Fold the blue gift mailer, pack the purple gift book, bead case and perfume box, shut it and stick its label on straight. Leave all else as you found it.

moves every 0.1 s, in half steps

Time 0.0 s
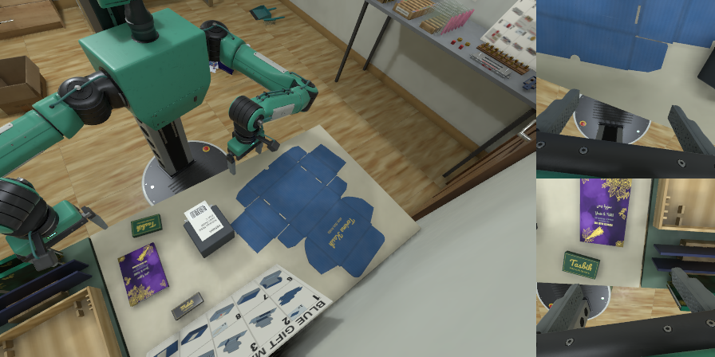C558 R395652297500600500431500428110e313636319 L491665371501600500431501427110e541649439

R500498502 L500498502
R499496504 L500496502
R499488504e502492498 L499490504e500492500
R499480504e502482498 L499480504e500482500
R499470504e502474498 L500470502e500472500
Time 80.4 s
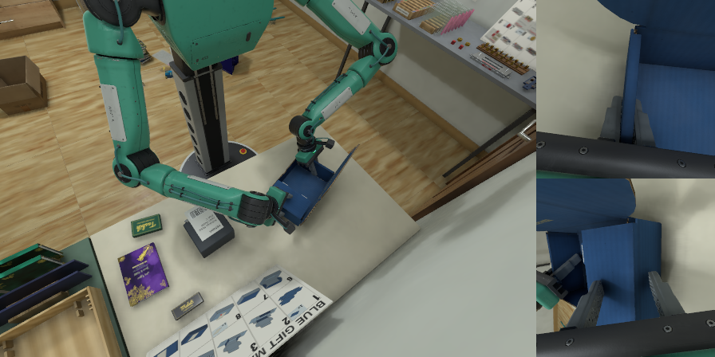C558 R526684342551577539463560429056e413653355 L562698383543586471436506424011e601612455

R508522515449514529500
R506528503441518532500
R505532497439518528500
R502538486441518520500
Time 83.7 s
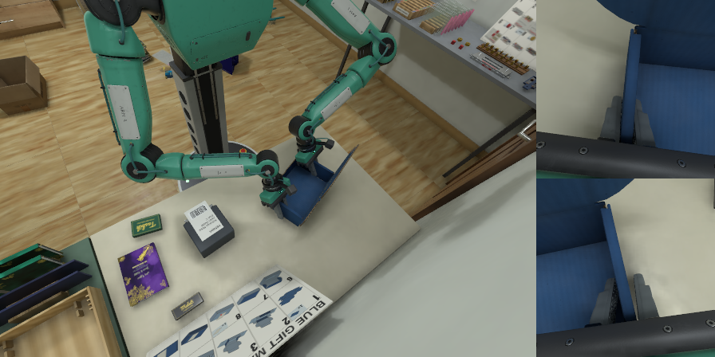C558 R526699337532585458435488425021e415656360 L562698382543586471436506423011e601612455

R496492487493500495496
R496492487
hold
hold
hold
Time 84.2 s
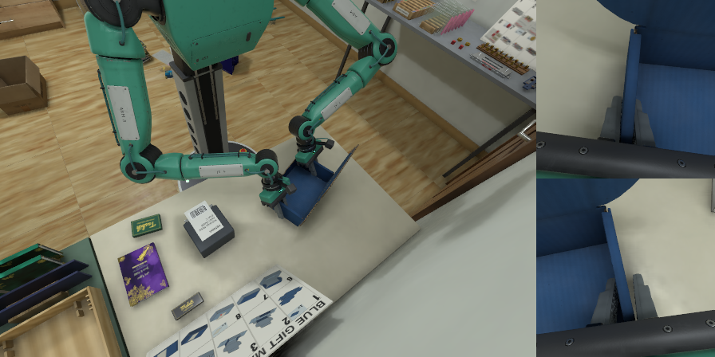C558 R526698337533584457435488425019e414656360 L562698382543586471436506424011e601612455

R497504490
R497510490
R495516489
R495522489
R495528489e494500499
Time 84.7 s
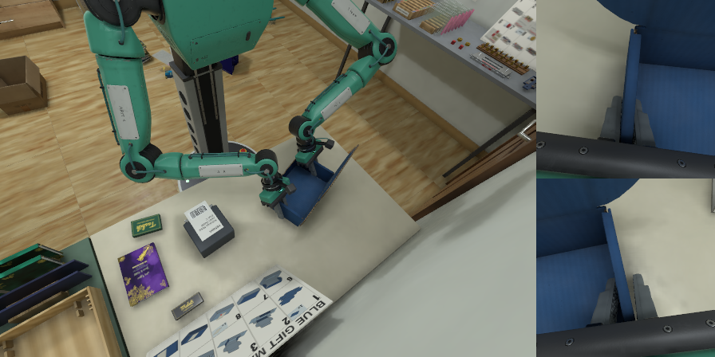C558 R526698337534584457435488425019e414656361 L562698382543586471436506424011e601612455

R495534489
R495538489
R495542489
hold
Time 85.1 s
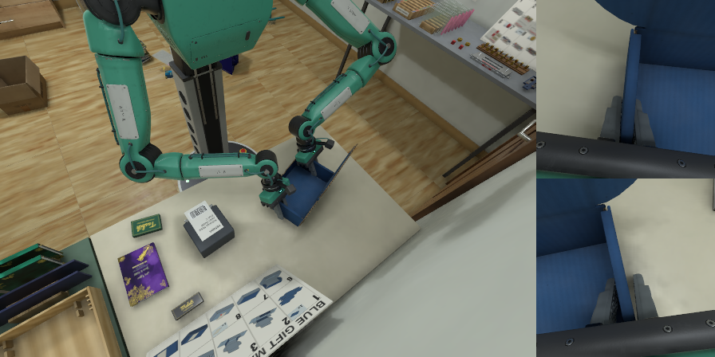C558 R526699337534584457435488425020e415655360 L562698382543586471436506423011e601612455

hold
hold
R499512492501498494540 L507526507499500490529
R501482494505494493540 L507530507
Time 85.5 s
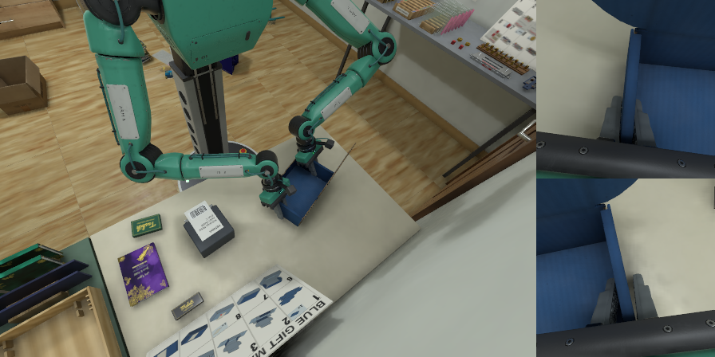C558 R526699337533585460435489424028e415655360 L562698382543586471436506423021e601612455

R503446496507492493540 L505532507
R502414502510492497540
R492404503514496504540e507474463
R477410495515498508525 L507526505
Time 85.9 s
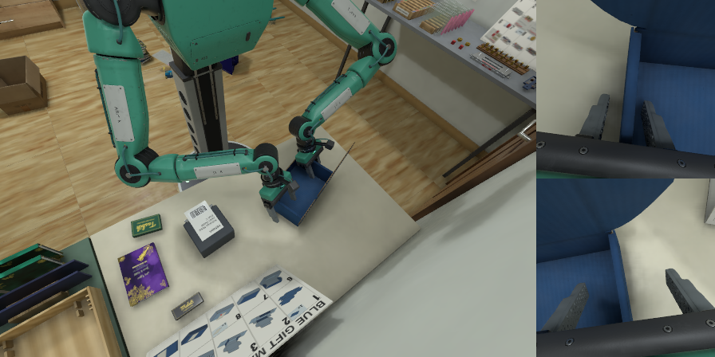C558 R525684337535588468438496421103e414652354 L562698382542586472436507424040e601612455

R445442478515502508500 L505508505495494491500
R412480463513506506500 L504488501495488493500e495504491
R395496457514508504500 L499460496495488495500e501490490
R395496457514508504500 L495434495496490501500e510476497
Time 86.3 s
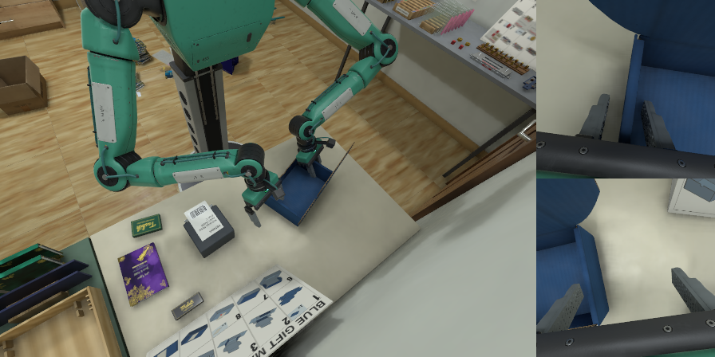C558 R509676330530592477436502423110e401647349 L562694382544586474441507420040e601611454

R397498459512510504500 L496412501499494508500e521458509
R397500459512510504500 L501406510504500513500e527448520
R399500457512508504500 L510424540508502517500e535446551
R399500455513508506500 L522450574511502522500
